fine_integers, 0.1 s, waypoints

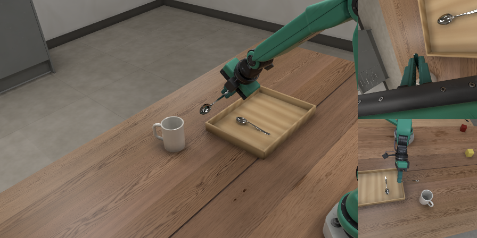R 437 270 165, 53 33 -78, -54 -58 -61, 8. Camera -502 373 749, 81 5 -58, 0 -100 -8
43695,27013,16486,-23422,9927,-5148,797

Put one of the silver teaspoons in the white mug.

41805,33395,19440,-23180,3145,-8175,0
